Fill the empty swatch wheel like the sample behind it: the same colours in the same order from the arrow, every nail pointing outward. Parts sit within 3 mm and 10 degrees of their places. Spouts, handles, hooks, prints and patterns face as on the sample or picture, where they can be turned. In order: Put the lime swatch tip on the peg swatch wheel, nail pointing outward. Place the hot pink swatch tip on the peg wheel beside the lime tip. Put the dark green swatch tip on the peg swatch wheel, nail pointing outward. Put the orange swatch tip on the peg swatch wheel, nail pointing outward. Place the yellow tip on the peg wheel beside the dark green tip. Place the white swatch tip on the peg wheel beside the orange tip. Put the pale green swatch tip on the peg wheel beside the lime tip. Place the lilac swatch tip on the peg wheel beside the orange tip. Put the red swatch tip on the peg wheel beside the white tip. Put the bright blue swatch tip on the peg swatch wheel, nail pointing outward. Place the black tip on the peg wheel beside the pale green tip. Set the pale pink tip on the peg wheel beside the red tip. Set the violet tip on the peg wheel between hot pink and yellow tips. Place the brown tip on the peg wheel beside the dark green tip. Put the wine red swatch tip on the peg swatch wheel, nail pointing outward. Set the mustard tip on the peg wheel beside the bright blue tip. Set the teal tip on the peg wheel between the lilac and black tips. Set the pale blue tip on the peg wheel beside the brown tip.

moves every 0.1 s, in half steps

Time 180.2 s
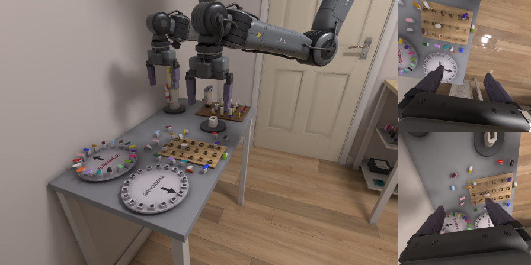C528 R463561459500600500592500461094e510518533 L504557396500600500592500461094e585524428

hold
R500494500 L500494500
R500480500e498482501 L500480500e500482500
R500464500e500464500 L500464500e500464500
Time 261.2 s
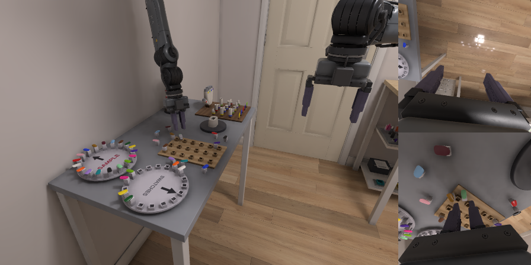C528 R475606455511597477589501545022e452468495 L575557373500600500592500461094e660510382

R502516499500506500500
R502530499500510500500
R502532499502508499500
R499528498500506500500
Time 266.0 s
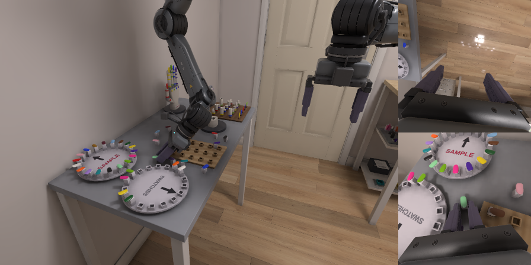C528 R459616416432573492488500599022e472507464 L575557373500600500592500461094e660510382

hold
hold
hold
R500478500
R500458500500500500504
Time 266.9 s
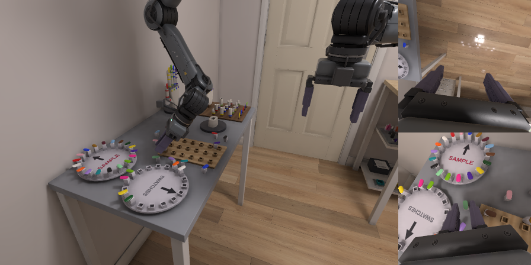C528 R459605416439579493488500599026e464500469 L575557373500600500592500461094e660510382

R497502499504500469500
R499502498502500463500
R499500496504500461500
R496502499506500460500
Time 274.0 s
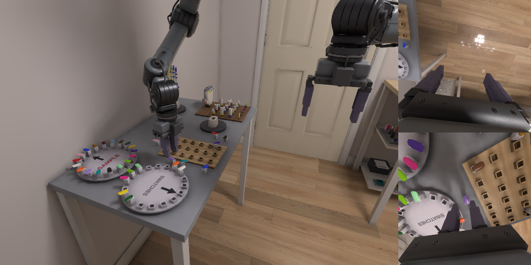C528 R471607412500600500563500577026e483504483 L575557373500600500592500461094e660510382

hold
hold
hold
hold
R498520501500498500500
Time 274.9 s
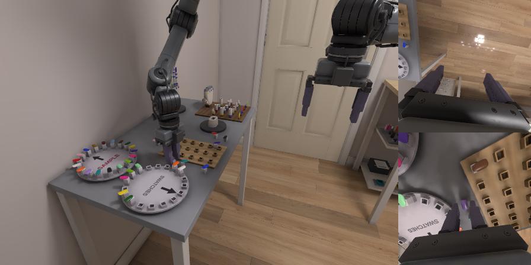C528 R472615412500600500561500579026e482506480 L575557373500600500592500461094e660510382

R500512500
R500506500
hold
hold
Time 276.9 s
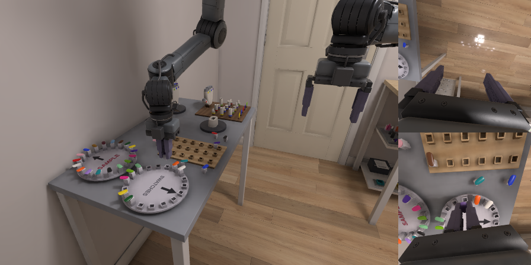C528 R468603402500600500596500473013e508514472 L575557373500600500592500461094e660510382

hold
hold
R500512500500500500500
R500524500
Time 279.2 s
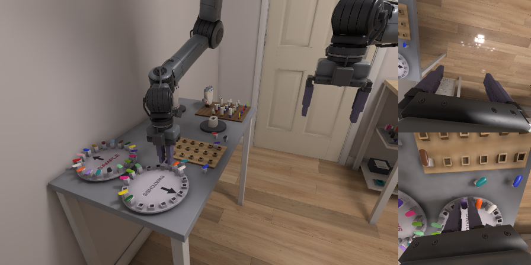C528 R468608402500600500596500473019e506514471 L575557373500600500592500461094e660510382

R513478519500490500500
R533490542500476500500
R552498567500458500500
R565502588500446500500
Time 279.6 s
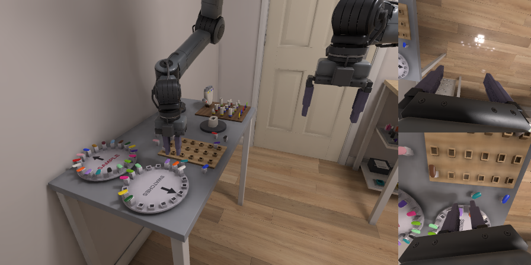C528 R475605411500600500600500492026e507510482 L575557373500600500592500461094e660510382

R575502597500440500500
R579504602500438500500
R579504602499438498500
R579504602499438498500
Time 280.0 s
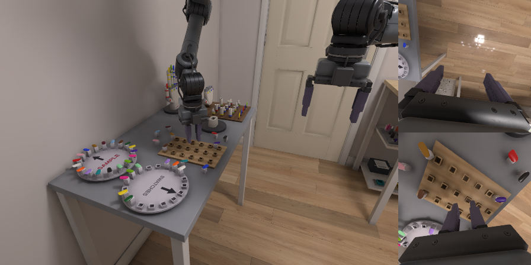C528 R493605433500600500592500539026e495494502 L575557373500600500592500461094e660510382

R580506600500438500500
R574506595500440500500e460454524
R565504586500448500500
R548504562500462500500
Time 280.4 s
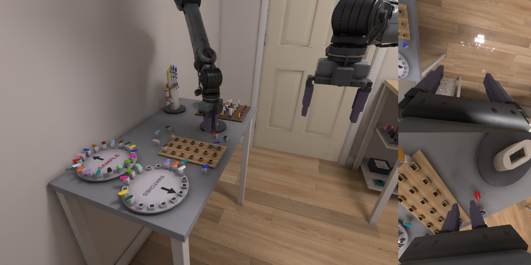C528 R509606454500600500566500575026e485483509 L575557373500600500592500461094e660510382

R530502539500476500500
R511502515500488500500
R504502505
hold
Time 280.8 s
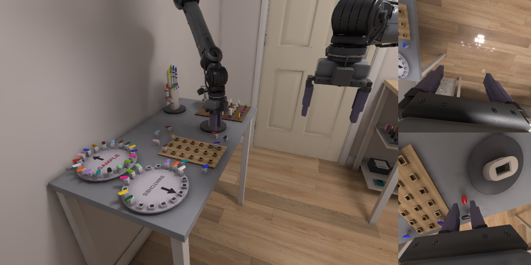C528 R513607460500600500557500582026e484482509 L575557373500600500592500461094e660510382

hold
R499518498500508500500
R499536498500512500500
R501540497500510500500
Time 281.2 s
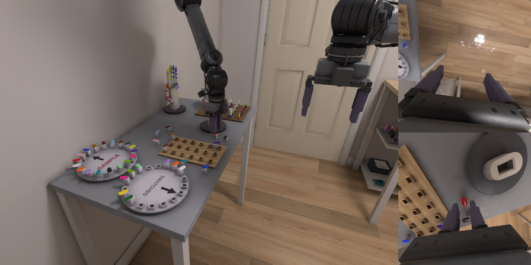C528 R513611459500600500561500580026e487484508 L575557373500600500592500461094e660510382

R500536500500504500474
R500524500
R500512500
hold
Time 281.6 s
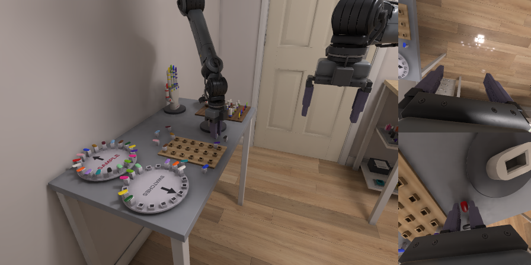C528 R513617459500600500562500578015e489488506 L575557373500600500592500461094e660510382

hold
hold
R500478500
R500456500500502500500
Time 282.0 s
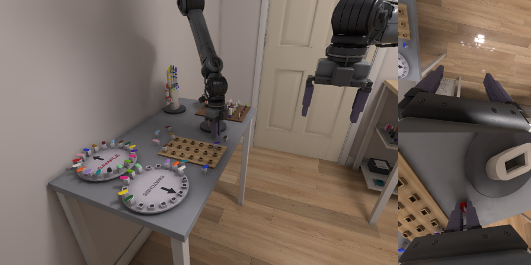C528 R513615459500600500562500578013e488487507 L575557373500600500592500461094e660510382

R496446495500506500500
R494444483500514500500
R485456461500534500500
R475474439500552500500
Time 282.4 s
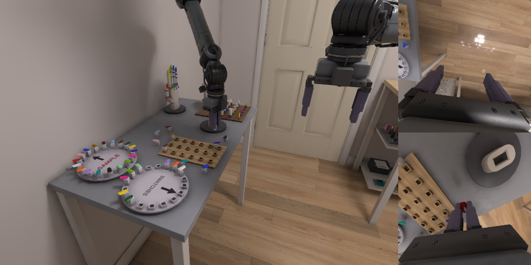C528 R511603455500600500573500569013e487481511 L575557373500600500592500461094e660510382

R471488419500566500500
R465498408500578500500e585550484
R464502406500580500500e602560470
R464502406500580500500
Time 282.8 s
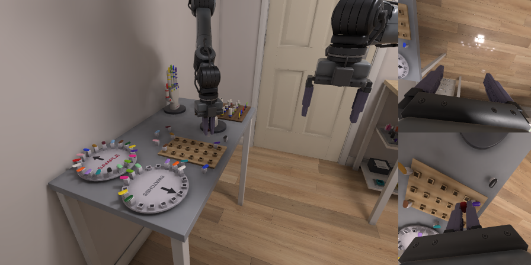C528 R504602436500600500598500519013e504491507 L575557373500600500592500461094e660510382

R463502407500580500500
R463502407501580502500
R464502406501582502500
R464502406500580500500
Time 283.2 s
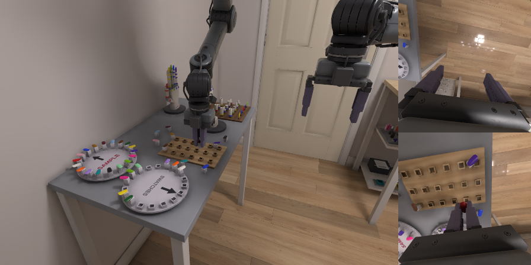C528 R496602415500600500590500457013e522505490 L575557373500600500592500461094e660510382

R463504407498580501500
R463504407501580502500
R464502413501574502500
R467502420500566500500
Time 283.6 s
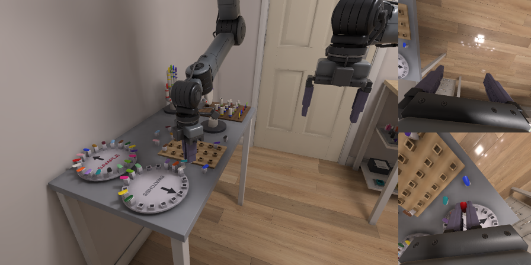C528 R487603394500600500549500413013e526514469 L575557373500600500592500461094e660510382

R477502444500548500500
R487502467501530502500
R494502487501514502500
hold
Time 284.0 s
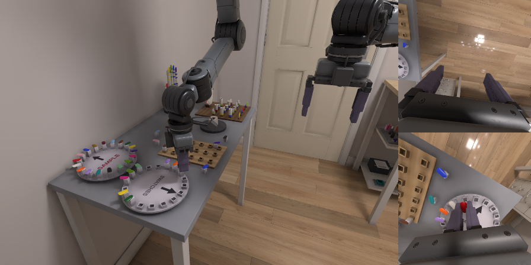C528 R484604386500600500525500403013e524517460 L575557373500600500592500461094e660510382

R500500500
hold
R500502500
R500512500
R500522500
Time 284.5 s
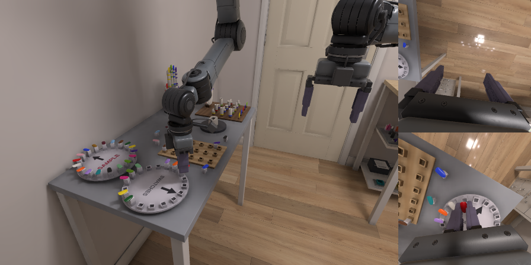C528 R484606386500600500525500403013e524517459 L575557373500600500592500461094e660510382

R502526499
R502524499
R500522500
R498518501
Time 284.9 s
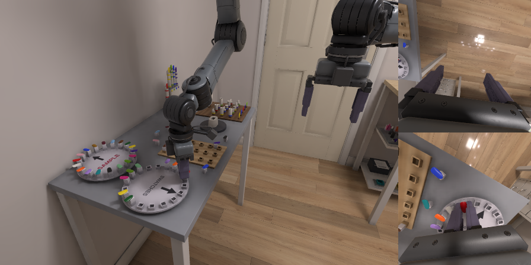C528 R484611386500600500525500403013e524517457 L575557373500600500592500461094e660510382

R500516500
R500514500
hold
R500506500
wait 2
R500504500498500501510
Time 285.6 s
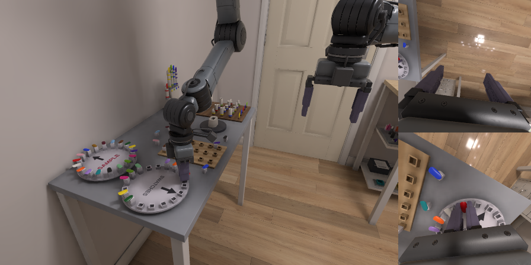C528 R484612386500600501525500403013e524517456 L575557373500600500592500461094e660510382

R500500500498500501506
R500500500500500500500
hold
hold
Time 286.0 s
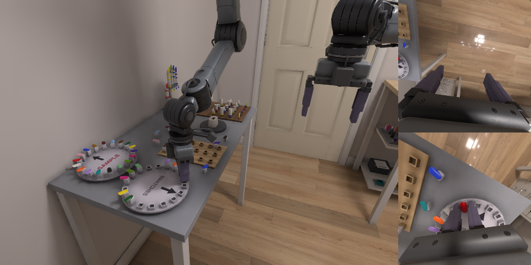C528 R484612385500600500525500403019e524517456 L575557373500600500592500461094e660510382

hold
hold
hold
R501478502
R501460502500500500507
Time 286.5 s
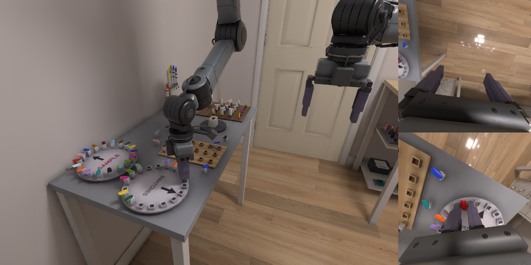C528 R484609386500600500525500403019e524517457 L575557373500600500592500461094e660510382

R504464505500494500500
R512478511500486500500
R530492526500472500500
R543500540500456500500
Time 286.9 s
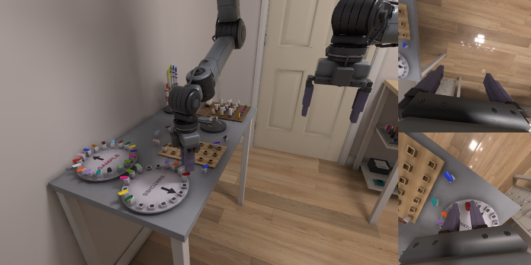C528 R489605390500600500541500409026e525516464 L575557373500600500592500461094e660510382

R552506548500444500500
R554510547500444500500
R542508537500458500500
R527506523499474498500
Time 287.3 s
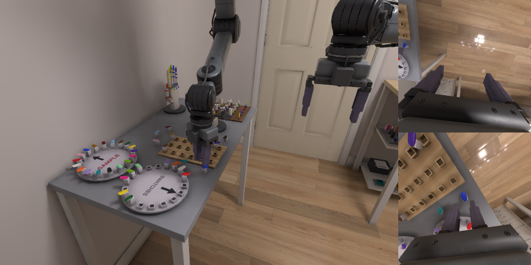C528 R499607399500600500571500429026e523512476 L575557373500600500592500461094e660510382

R511502509499486498500
hold
R500500500
hold
R500504500
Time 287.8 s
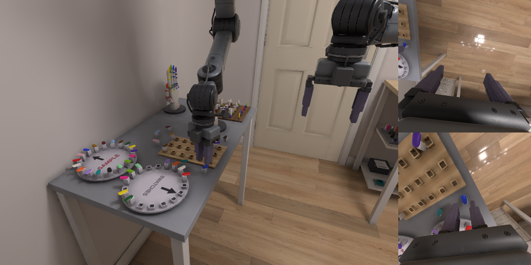C528 R500607400500600500573500432026e522511478 L575557373500600500592500461094e660510382

R499520498500496500500
R499534498500490500500
R500538500
R498536501500496500474
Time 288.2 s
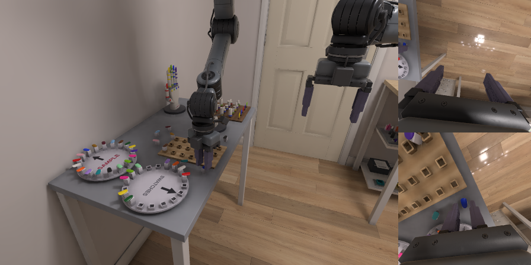C528 R500613400500600500576500435026e521513475 L575557373500600500592500461094e660510382

R500524500
R500512500
hold
hold
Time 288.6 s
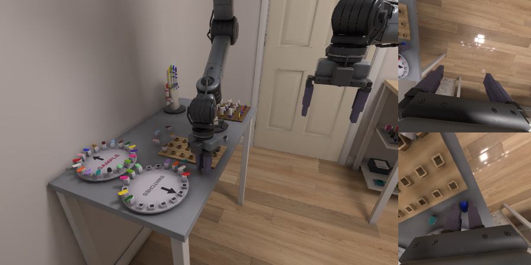C528 R500617400500600500577500436013e520513473 L575557373500600500592500461094e660510382

R500500500
hold
hold
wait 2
R500478500
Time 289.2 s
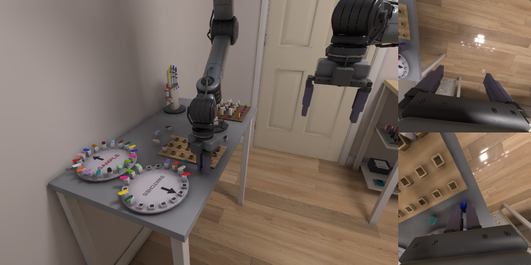C528 R500616399500600500577500436013e520513473 L575557373500600500592500461094e660510382

R500456500
R497446497500506500500
R492444488500516500500
R485456473500534500500
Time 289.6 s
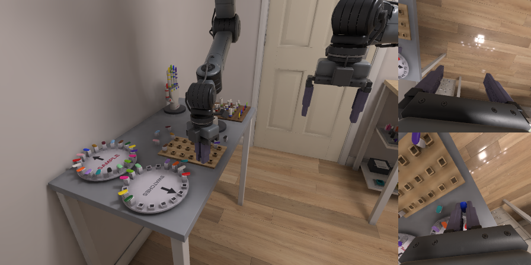C528 R498604398500600500571500429013e523512477 L575557373500600500592500461094e660510382

R475474458500554500500
R468490443500570500500
R464500436503580501500
R463504434503584501500
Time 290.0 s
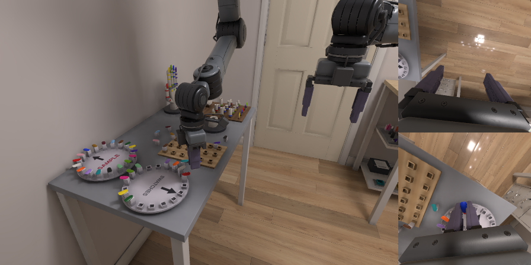C528 R491602385500600500522500402013e526515464 L575557373500600500592500461094e660510382

R462504437500582500500
R463504441498576501500
R467506446501570502500
R476504460501552502500
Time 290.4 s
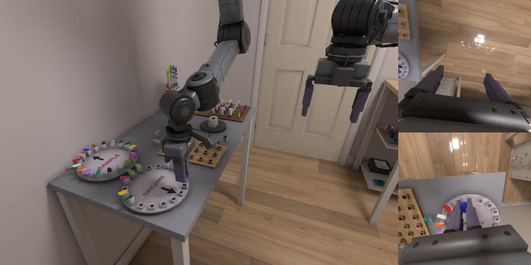C528 R483603372500600500466500406013e526518445 L575557373500600500592500461094e660510382

R486502477500530500500
R496502493500514500500
hold
hold
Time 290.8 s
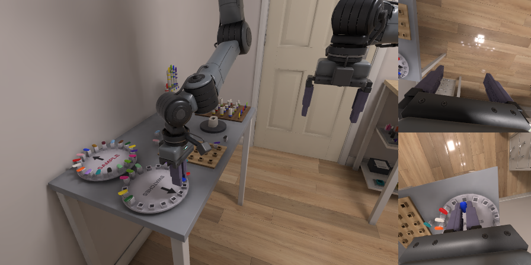C528 R482604370500600500457500410013e525518441 L575557373500600500592500461094e660510382

hold
R498512501
R500524500
R502526499
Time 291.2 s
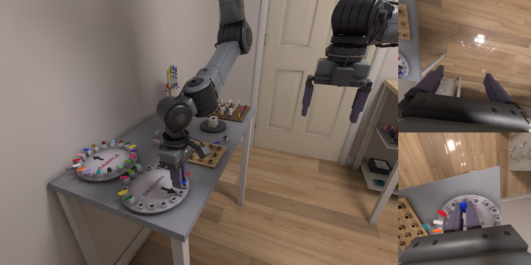C528 R482607370500600500457500410013e526518439 L575557373500600500592500461094e660510382

R500524500
R500522500
R500520500e494500496
R502516499
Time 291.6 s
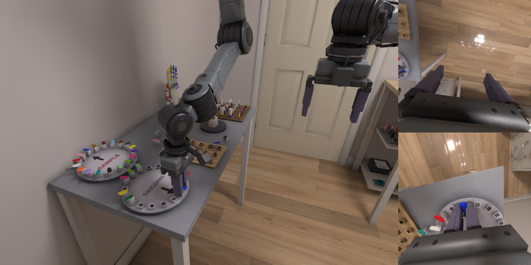C528 R482612370500600500457500410013e525517437 L575557373500600500592500461094e660510382

R500514500
R500510500
hold
hold
R500502500500500500510
R500500500500500500506
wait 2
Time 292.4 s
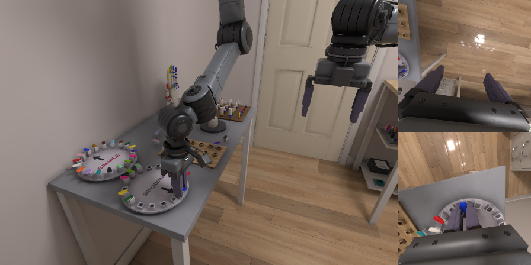C528 R482612370500600500457500410013e525517437 L575557373500600500592500461094e660510382

hold
hold
hold
R498478501
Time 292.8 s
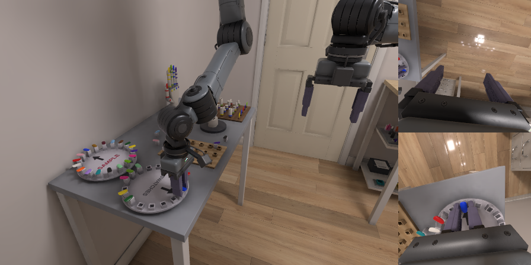C528 R482612370500600500457500410019e525517437 L575557373500600500592500461094e660510382

R501460502500500500507
R505464509500496500500
R511478521500488500500
R523490551500472500500
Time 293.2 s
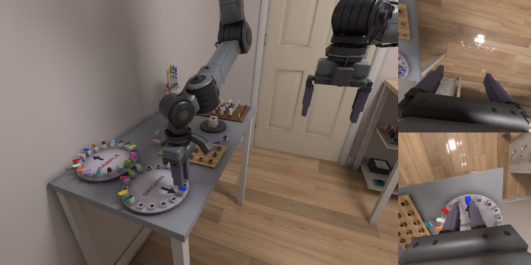C528 R484605374500600500464500407026e526518443 L575557373500600500592500461094e660510382

R537498580500456500500
R552502605500444500500
R558502618500436500500
R560502621500432500500
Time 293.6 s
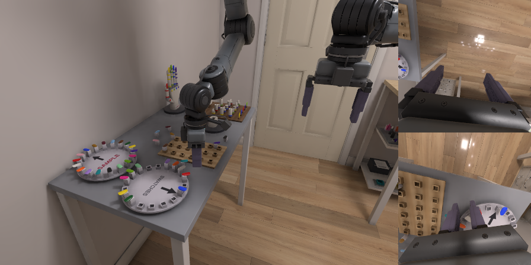C528 R496605398500600500508500400026e533513466 L575557373500600500592500461094e660510382

R558504622500432500500e515450620
R559504619500434500500e501444616
R560504621500434500500e486438610
R560504621500434500500
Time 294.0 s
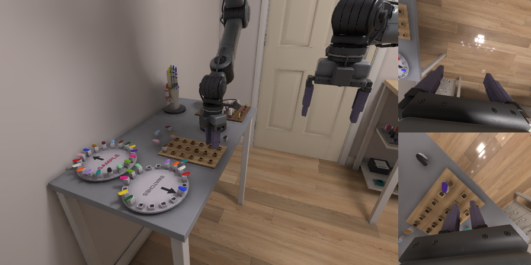C528 R509606425499600500557500418026e533501493 L575557373500600500592500461094e660510382

R557504620500434500500
R555506614501436497500
R551504601501444497500
R537504572500460500500
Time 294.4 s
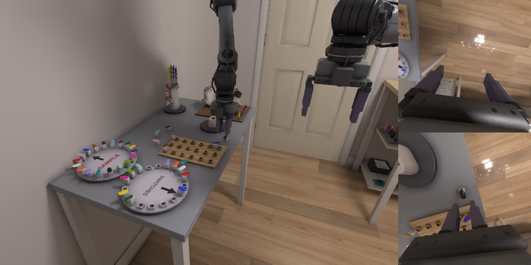C528 R521606449500600500587500451026e523487510 L575557373500600500592500461094e660510382

R522502546500476500500
R509502520500488500500
hold
hold
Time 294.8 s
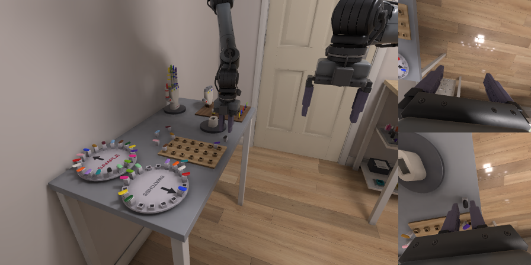C528 R523607453500600500591500459026e520484513 L575557373500600500592500461094e660510382

hold
hold
hold
R500518500500502500500
R500538500500504500500
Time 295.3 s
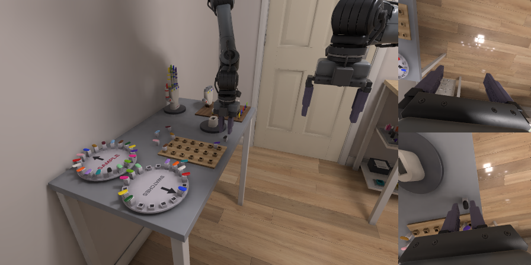C528 R523610453500600500591500458026e520485512 L575557373500600500592500461094e660510382

R502540499500504500500
R500534500500502500474
R500524500
R500512500
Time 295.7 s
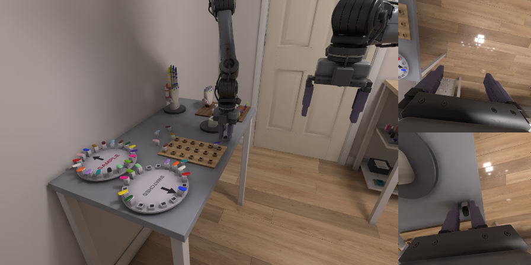C528 R523616453500600500590500457026e521490508 L575557373500600500592500461094e660510382

R500504500
hold
R500500500
hold
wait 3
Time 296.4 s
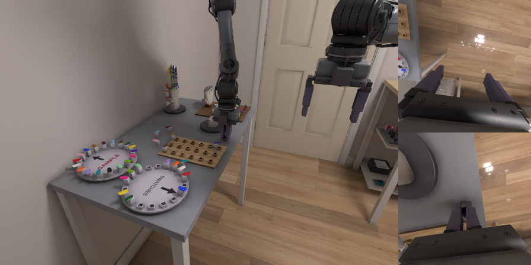C528 R523617453500600500590500457013e521490508 L575557373500600500592500461094e660510382

R500478500
R499456498
R493446498500506500500
R484444489500516500500
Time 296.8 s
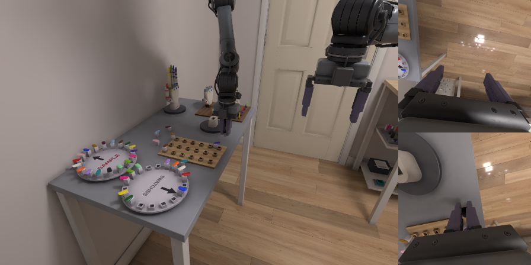C528 R522609452500600500589500455013e521485512 L575557373500600500592500461094e660510382

R463456472500534500500
R443474456500554500500
R426488443500568500500
R415498436500578500500
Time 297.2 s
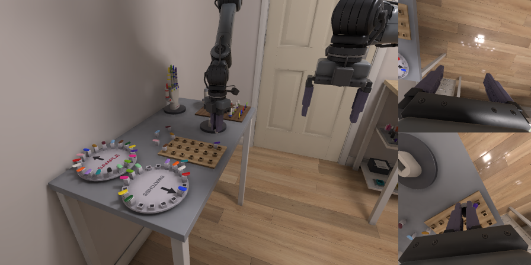C528 R511602443500600500566500425013e530487508 L575557373500600500592500461094e660510382

R410502433500582500500
R410502433500582500500
R413502434500582500500e529564397
R413502434500582500500e496560406
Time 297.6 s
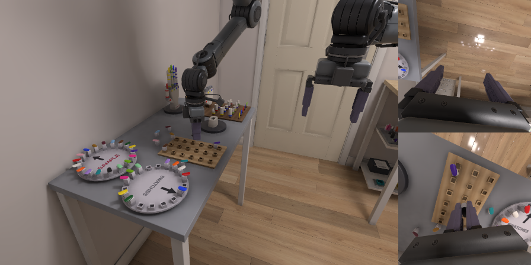C528 R491602429501600500507499400013e542501487 L575557373500600500592500461094e660510382

R411502435501582502500e472554417
R408502434503582501500e466550412
R410502433500582500500e462546405
R412502432500582500500e455538410
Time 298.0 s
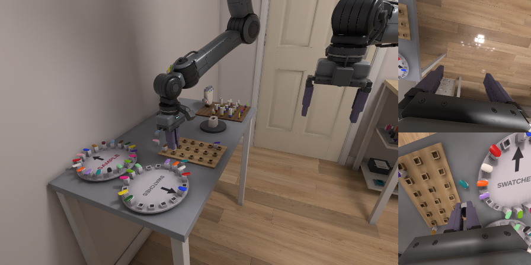C528 R471603414501600499446500416013e536512466 L575557373500600500592500461094e660510382

R416504439501576502500e447530418
R425504445501568502500
R445502462501550502500
R467500477501530502500
